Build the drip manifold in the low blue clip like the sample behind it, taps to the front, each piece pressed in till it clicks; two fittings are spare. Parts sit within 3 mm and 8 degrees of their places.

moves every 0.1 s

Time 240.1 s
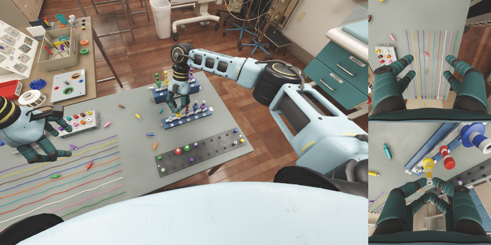C560 R492623338487591460593497463007t519489629i519512630m481506631r481493631e561565314 L414589285500600500535500406061t518538631i519461631m481462631r481538631e373547221 E490560

R502493499t500496500i500504500m500504500r500496500
R504487498500501500500t500491501i500507500m500512500r500488500
R508482496500503500500t500489501i500508500m500514499r500488500
R519482489500506500500t500494501i500506500
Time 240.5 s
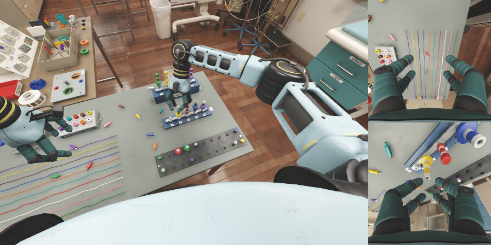C560 R493619338486591460592497461024t519479630i519519630m481517631r481483631e562564315 L414589285500600500535500406061t518538631i519461631m481462631r481538631e373547221 E490560

R533486482500508501500t500499501m500506500r500495500
R546492475500510501500
R555498470499510501500i500500501
R558503467499510501500
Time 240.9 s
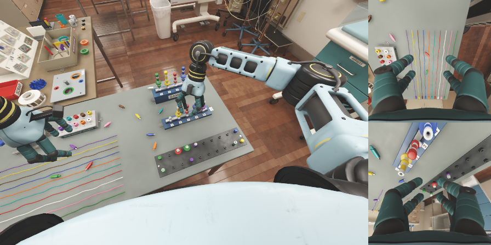C560 R507617330481591463588498452026t519479631i519521631m481521631r481480631e580563311 L414589285501600500535500406061t518538631i519461631m481462631r481538631e373547221 E490560

R559506466499510501500
R559508466499510501500
R559510467499509501500
R559513467499509500500
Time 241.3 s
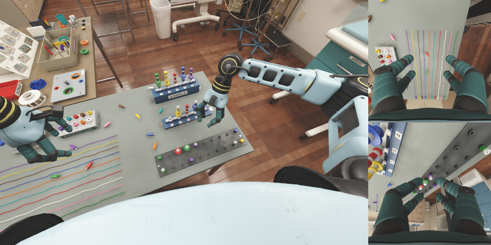C560 R525619320476590465582500442025t519479631i519521631m481521631r481479631e601563299 L414589285501600500535500406061t518538631i519461631m481462631r481538631e373547221 E490560

R559516467499509500500
R558519467499509500500
R556522468499509501500
R551526471499509501500
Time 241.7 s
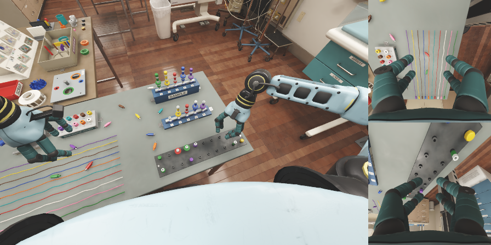C560 R543626310471590467575500434025t519479631i519521631m481521631r481479631e615559283 L414589285500600500535500406061t518538631i519461631m481462631r481538631e372547222 E490560

R544529475499509500500
R533531481500508500500
R523531487500507500500
R513526493
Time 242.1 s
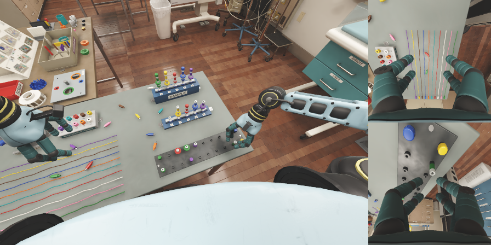C560 R554636305468590470569500428025t519479631i519521631m481521631r481479631e621556272 L414589285500600500535500406061t518538631i519461631m481462631r481538631e372547222 E490560

R506520496
R502512498
hold
hold
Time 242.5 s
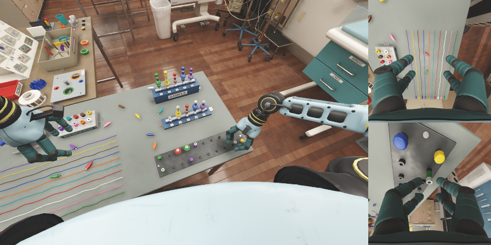C560 R555640304468590470568500427025t519479631i519521631m481521631r481479631e621557272 L414589285500600500535500406061t518538631i519461631m481462631r481538631e372547222 E490560

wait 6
R499499499
hold
hold
hold
R499501500t500504500i500494500m500495500r500504500
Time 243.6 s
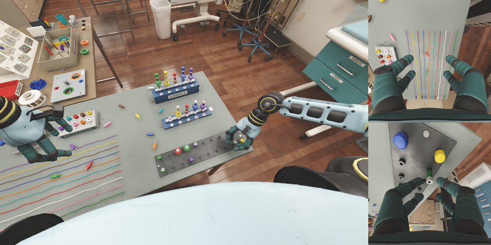C560 R554640304468590470568500427025t519480631i519521631m481521631r481480631e621557272 L414589285500600500535500406061t518538631i519461631m481462631r481538631e372547222 E490560

hold
Rt500504501i500494500m500495500r500504501
Rt500504501i500494500m500495500r500504501
R500500499t500505500i500494500m500495500r500505500
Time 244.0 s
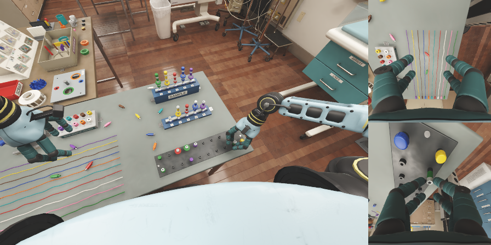C560 R554640304468590470568500427012t519485632i519513631m481515631r481484632e621557272 L414589285500600500535500406061t518538631i519461631m481462631r481538631e372547222 E490560

Rt500506500i500494500m500495500r500506500
Rt500506500i500494500m500495500r500506500
Rt500500499i500499499m500495500r500506500
Rt500499499m500495500r500506500
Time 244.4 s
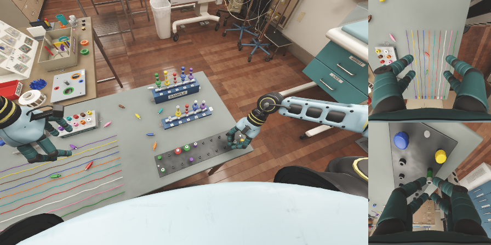C560 R554640304468590470568500427009t519487632i519512632m481509631r481491632e621557272 L414589285500600500535500406061t518538631i519461631m481462631r481538631e372547222 E490560

Rm500495500r500505500
Rt500514495i500481492m500486493r500515492
Rt500524488i500467481m500472481r500528480
R500499499t500530482i500459469m500464469r500536469
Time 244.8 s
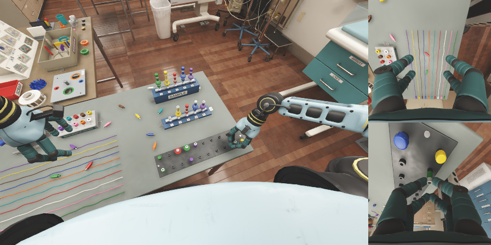C560 R554640304468590470568500427005t519490630i519511631m481505630r481495630e621557272 L414589285500600500535500406061t518538631i519461631m481462631r481538631e372547222 E490560

Rt500528483m500465470
R500498499t500527484i500458468m500466471r500535471
R500496499t500526484
R500488499
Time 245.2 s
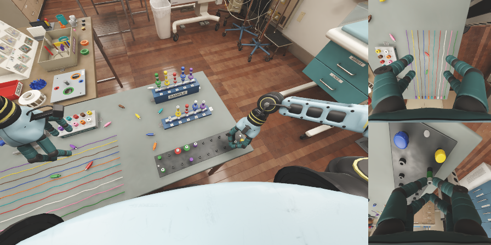C560 R554639304468590470568500427004t519491630i519511631m481505630r481496630e621557272 L414589285500600500535500406061t518538631i519461631m481462631r481538631e372547222 E490560

R499480499
R494474499500499500500
R487473498500498500500
R470476496500496500500
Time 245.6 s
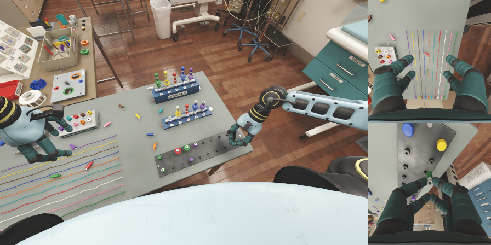C560 R552632304468590470569500428004t519491630i519511631m481505630r481496630e622555271 L414589285500600500535500406061t518538631i519461631m481462631r481538631e372547222 E490560

R454481494500494500500
R440486493500493500500e478517541
R433491493500493500500e470518549
R430494492500493500500e463521551
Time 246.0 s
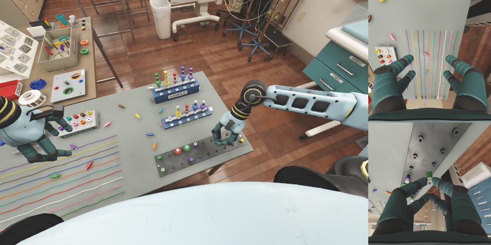C560 R533627302471590467574500433004t519491630i519511631m481505630r481496630e616560282 L414589285500600500535500406061t518538631i519461631m481462631r481538631e372547222 E490560

R430497492500493500500e457522550
R432499492500493501500e452522546
R436502492500494501500e450520541
R444505493501494501500
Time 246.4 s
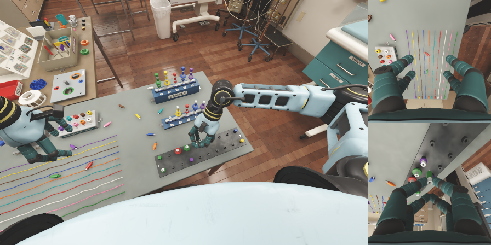C560 R512627300474590465579499439004t519491630i519511631m481505630r481496630e601567298 L414589285500600500535500406061t518538631i519461631m481462631r481538631e373547222 E490560

R454507494501495501500
R469510495501496501500
R482511497
R493508498500498501500
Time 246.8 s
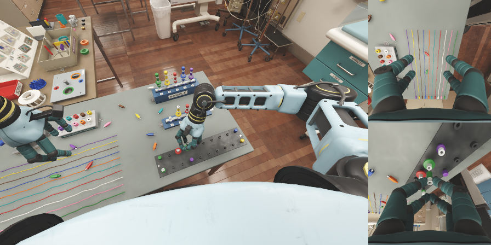C560 R501630299475590464582500443004t519491630i519511631m481505630r481496630e590571304 L414589285500600500535500406061t518538631i519461631m481462631r481538631e373547222 E490560

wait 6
R501500499
hold
hold
R501500499
hold
hold
R501501499499500498500
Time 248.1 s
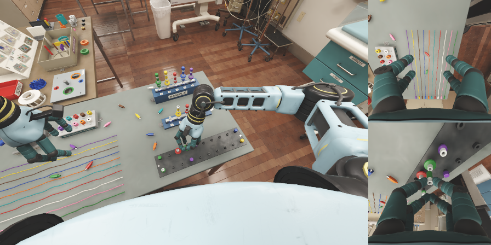C560 R501631299475590464582500443004t519491630i519511631m481505630r481496630e589572304 L414589285500600500535500406061t518538631i519461631m481462631r481538631e373547222 E490560

R501502498498500496500
R501503498
R501503499t500525485i500458467
R500503499499500499500
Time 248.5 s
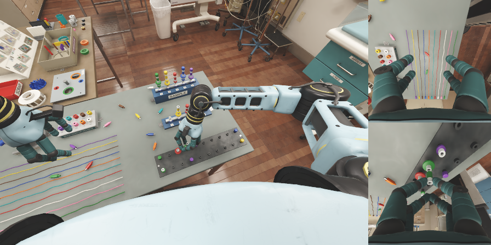C560 R501632298478590462582496443004t519491630i519511631m481505630r481496630e588572305 L414589285500600500535500406061t518538631i519461631m481462631r481538631e373547222 E490560

R501503499
R501504499
R501506499
R501508499
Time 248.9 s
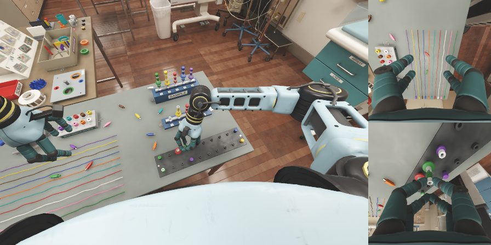C560 R501633298478590462582496444004t519491630i519511631m481505630r481496630e587573305 L414589285500600500535500406061t518538631i519461631m481462631r481538631e373547222 E490560

R501510499
R501512499
R501514498
hold
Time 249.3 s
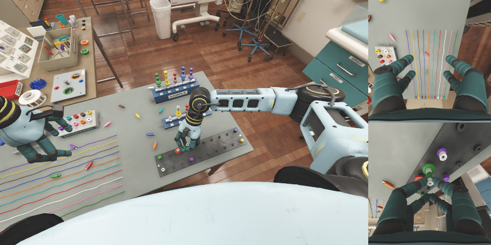C560 R501635299478590462582496443004t519491629i519511631m481505630r481496630e587573305 L414589285500600500535500406061t518538631i519461631m481462631r481538631e373547222 E490560

Rt500526484i500458468m500466472
R502504499
R502500500
R502499500
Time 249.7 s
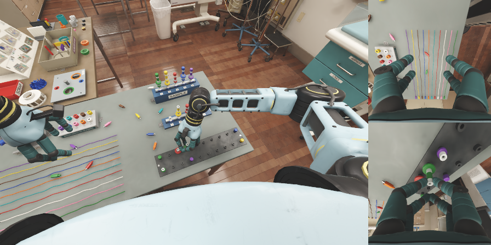C560 R501635299479590462582496443004t518491629i519511631m481505630r481496630e587573306 L414589285500600500535500406061t518538631i519461631m481462631r481538631e373547222 E490560

hold
hold
hold
hold
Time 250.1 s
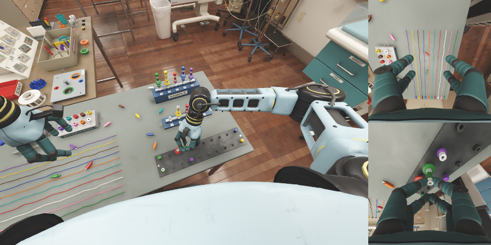C560 R501635298479590462582495443004t518491629i519511632m481505630r481496630e587573305 L414589285500600500535500406061t518538631i519461631m481462631r481538631e373547222 E490560

hold
hold
R501498499
R501494499
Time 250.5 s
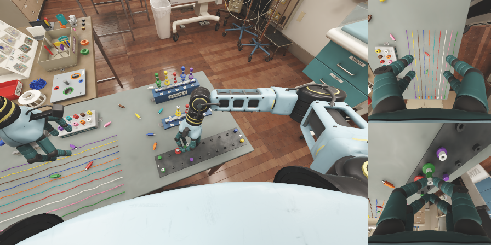C560 R501635298479590462582495443004t518491629i519511632m481505630r481496630e587573305 L414589285500600500535500406061t518538631i519461631m481462631r481538631e373547222 E490560

R501485499
R499476498
R494471492
R486471484
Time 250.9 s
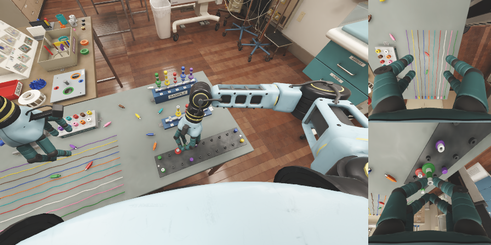C560 R500627297478590462582496443004t519491629i519511632m481505630r481496630e587571306 L414589285500600500535500406061t518538631i519461631m481462631r481538631e373547222 E490560

R473476472
R461482461
R455490455
R454496453
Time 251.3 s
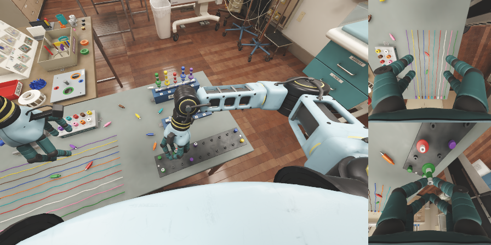C560 R488622286479590462582495444004t519491629i519511632m481505630r481496630e578571309 L414589285500600500535500406061t518538631i519461631m481462631r481538631e373547222 E490560

R459502458
R467506465
R478510476
R488511486
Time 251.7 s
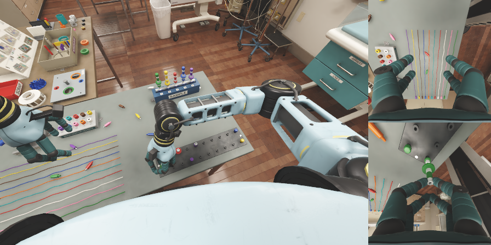C560 R477624275479590462582495444004t519491629i519511632m481505630r481496630e565575311 L414589285500600500535500406061t518538631i519461631m481462631r481538631e373547222 E490560

R496509493
hold
hold
hold
hold
